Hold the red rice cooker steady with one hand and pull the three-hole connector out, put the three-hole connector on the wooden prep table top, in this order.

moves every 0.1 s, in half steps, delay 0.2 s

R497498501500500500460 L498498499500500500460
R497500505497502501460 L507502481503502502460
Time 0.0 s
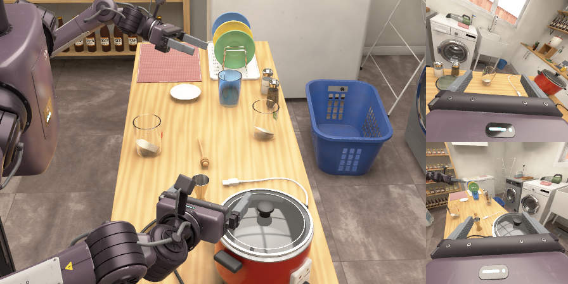C536 R502660437540520590592496460110e401666366 L491667593591521464471469409110e363680590

R494502513493504503460 L523506453507506507460
R491506518490506505500 L538508429511508509500
R491506522488506504500 L544510415514510511500
R491506522488506504460 L546512408514512511467
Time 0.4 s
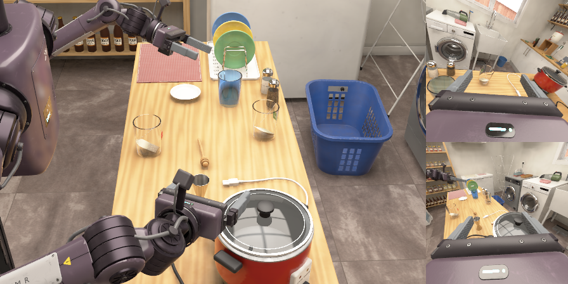C536 R501660439541524588591496459102e401666366 L494668586589525463470472409102e365679592

R490504520490508505460 L546512408513512513500
R490504520490508505460 L544512407513512513500
R489506521490506505460 L543512406516512512500e588456544
R489506521488506504463 L538512406516510512500e597466530
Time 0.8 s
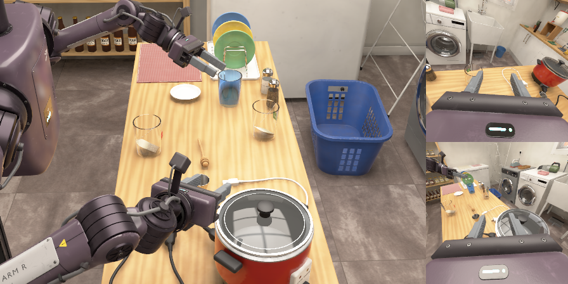C536 R500662444545534582588496454037e401665365 L507671563582539458463479409061e381670605

R490506520488506504500 L530512408514510511500e601494505
R490504520490506505500 L520512404514512511500e606516482
R490504520490506505500 L512510399514512511500e610520468
R492506521490508505500 L503510398513512513500e608516460
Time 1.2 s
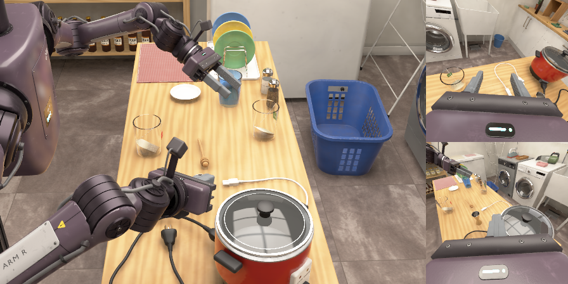C536 R498664448547542578587495450000e402663364 L513674545575550457459485410061e397667608

R492508521490508505500 L492512396515512514500e604512452
R490508520489506502500 L483510395516512512500e599494456
R490510520488506504500 L475510397514512511500e592468466
R493512519490506505500 L465510402513510513500e589450471
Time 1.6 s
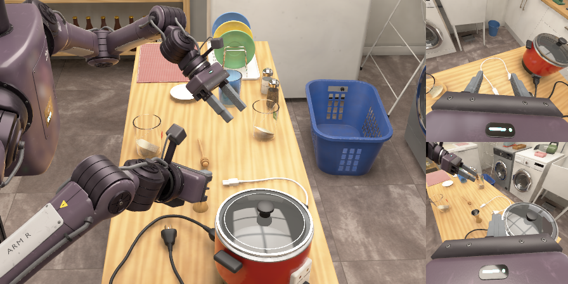C536 R497665453549550571584494446000e406657362 L514677522566562457452490413061e420671599

R495514518490506505500 L458510405515510514500e590442467
R495516518488506504500 L455514406515512514500e587436456
R496518514488506504500 L454516407513512513500e581434447
R499520509490508505500 L454520407513512513500e576430439
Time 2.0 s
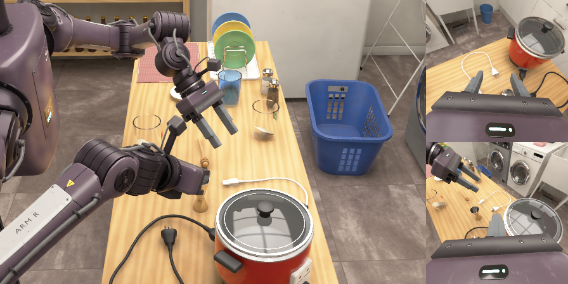C536 R496669457550558564582492443000e412647359 L507680500556572459445495416061e440661592

R502522508490508505500 L454524407515512514500e572426427
R502524504489506502500 L464538418515512514500e558432428
R503524502491506504500e535396527 L475558435513512513500e541444436
R504520505491506504500 L488568455512510510500e527458453
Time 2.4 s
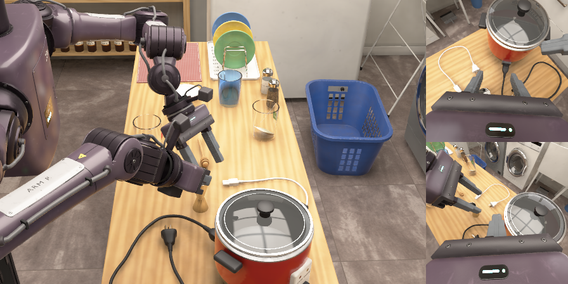C536 R497674459551566555579490439000e419623358 L498685479545582463439498421061e457645578

R501518506491504504500 L498562477509508508500e514484466
R498512506493504503500 L502544494506506506500
L500520500502504504500
R496498502
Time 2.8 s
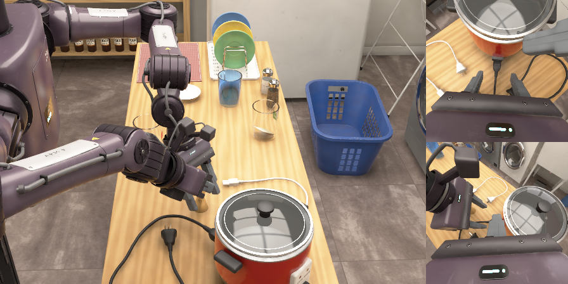C536 R498679459552571549576488437000e426604363 L496699471536588469434500425061e464636566

R497498501
hold
hold
hold
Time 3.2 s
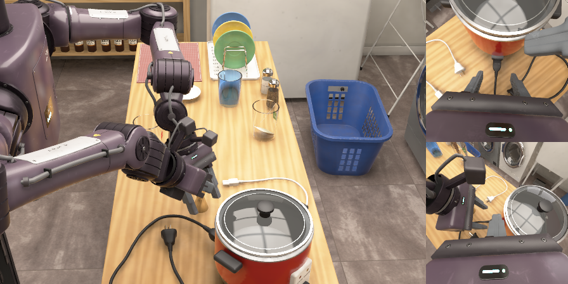C536 R498679459552571548576488436000e427603365 L496701471535588469433500426061e464637566

hold
R496496502 L495496504
hold
hold
R496498502
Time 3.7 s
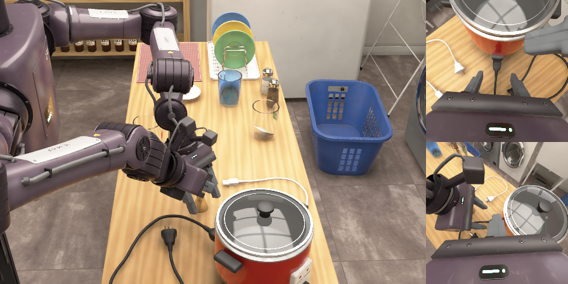C536 R498679460552571548576488436000e428603365 L496700471535588469433500426061e464637566

hold
R499502502 L500504500
R507520507 L510526492
R517538511 L518550483
R520548513 L526564478
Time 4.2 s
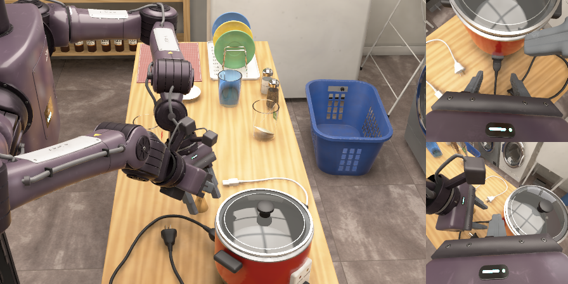C536 R499680460552571548576488436000e430602366 L497703470535588469433500426061e464638565

R521546511 L526566478500500500480
R518530505 L520554484
R513514499 L512538489
R506504499 L504518493
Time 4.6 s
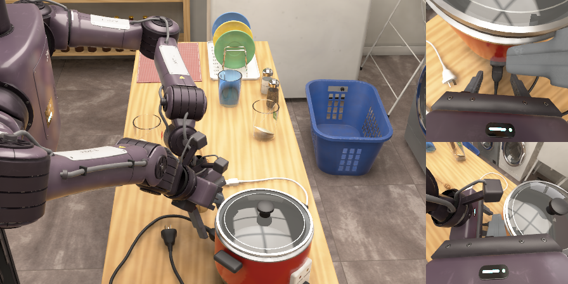C536 R504690462551571548576488436000e438600370 L502715466534589469433500426061e464643560

hold
hold
L499498502498500499460
L499498502498500499460
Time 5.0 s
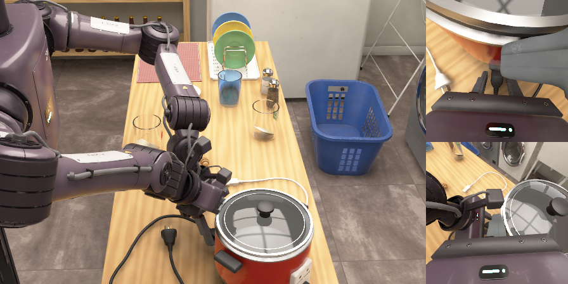C536 R505691462552571548576488436000e440601371 L504719464535589469433500426041e464646558

L496498502500500500472
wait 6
R500500500 L494500506
R502500497 L492502509
R503500495500500500500 L488504511
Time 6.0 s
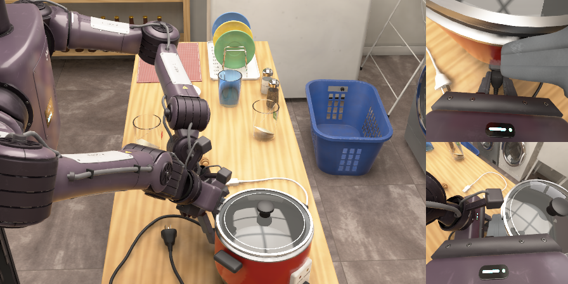C536 R505691462552571548576488436000e440601371 L504719464535588468433500426025e464646559

R506502494 L484506514
R507502493 L482506517
L477508521
L473508523
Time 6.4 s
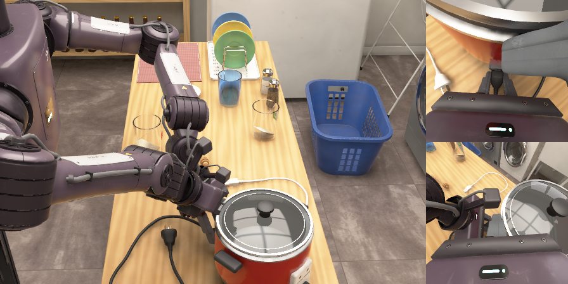C536 R505691462551571549577489437000e439601370 L504719464536587467433500426025e464647560

L472508525
L478506519
R507502493 L490500508
L495498504
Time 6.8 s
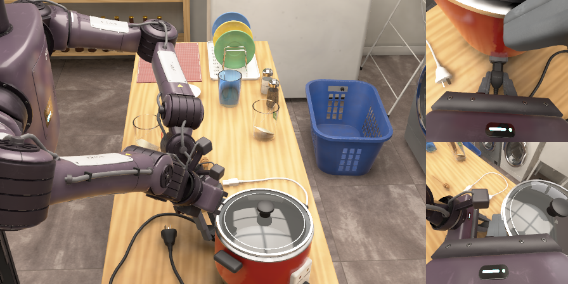C536 R505691461551571549577488437000e439602370 L500720468535588468433500426025e463647563

hold
hold
hold
hold
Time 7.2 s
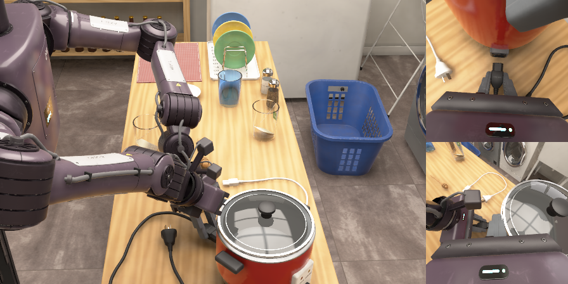C536 R506691461551571549577488437000e439602370 L499720469535588468433500426025e463647564

R502502497
L498500499
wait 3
L484498495
L471500489
